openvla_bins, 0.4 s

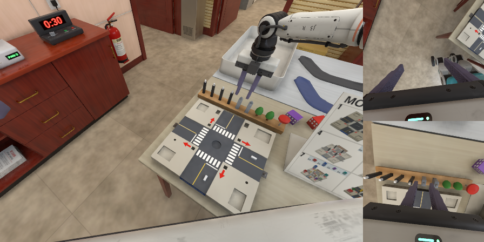R 262 -117 635, 0 60 80, 83 44 -34, 36. L -366 -12 236, 0 60 80, 99 -10 8, 128. Base. Camera 1344, 0 -60 -80

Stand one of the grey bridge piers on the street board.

129 139 142 128 128 128 72 128 128 128 128 128 128 255 128 128 128
